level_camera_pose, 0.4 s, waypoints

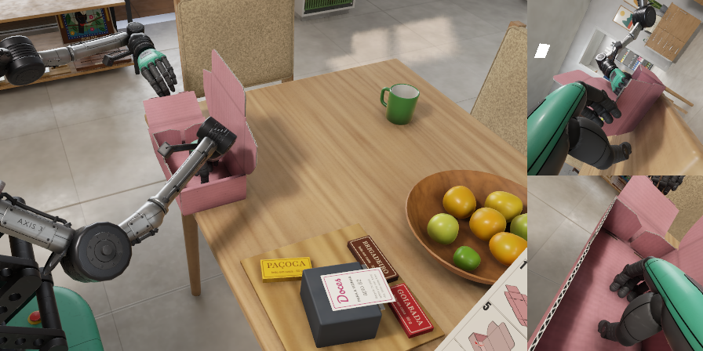R -121 819 931, 1 100 0, -33 0 94, 43, tips 15 18 125, 21 76 125, 4 75 125, -13 75 122, -28 78 109. L -246 766 1210, 52 70 -50, -10 63 77, 36, tips 15 -21 125, 21 -72 125, 4 -72 125, -13 -73 122, -27 -75 109. Base. Camera 1591, 2 65 76, 100 -3 0
R470705483501600500467500594043t500500500i500500500m500500500r500500500l500500500 L439691552552570450490563577036t500500500i500500500m500500500r500500500l500500500 B500500500

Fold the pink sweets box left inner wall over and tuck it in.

R470707482500600500467500594047t501496501i500503500 L444687545550576457485556582046t500507500i500493500m500493500r500493500l500493500
